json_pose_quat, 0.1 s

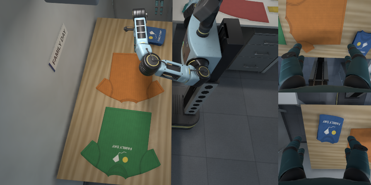R 283 -431 1068, 0 0 -100, 0 100 0, 112, tips 19 -66 131, 19 66 131, -19 66 131, -19 -66 131. L 407 -60 1091, 0 0 -100, 0 -100 0, 112, tips 19 66 131, 19 -66 131, -19 -66 131, -19 66 131. Base. Camera 353 767 2039, 3 -44 -90, -100 -6 0
{"right": {"position": [0.283, -0.431, 1.068], "rotation": [0.001, 0.000, -1.000, -0.001], "gripper": 0.112, "thumb": [0.019, -0.066, 0.131], "index": [0.019, 0.066, 0.131], "middle": [-0.019, 0.066, 0.131], "ring": [-0.019, -0.066, 0.131]}, "left": {"position": [0.407, -0.060, 1.091], "rotation": [0.001, -1.000, -0.002, 0.000], "gripper": 0.112, "thumb": [0.019, 0.066, 0.131], "index": [0.019, -0.066, 0.131], "middle": [-0.019, -0.066, 0.131], "ring": [-0.019, 0.066, 0.131]}, "base": [0.000, 0.000, 0.000]}

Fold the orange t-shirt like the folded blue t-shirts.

{"left": {"position": [0.400, -0.047, 1.078], "rotation": [-0.003, -1.000, -0.019, 0.005], "gripper": 0.107, "thumb": [0.019, 0.063, 0.131], "index": [0.019, -0.063, 0.131], "middle": [-0.019, -0.063, 0.131], "ring": [-0.019, 0.063, 0.131]}}
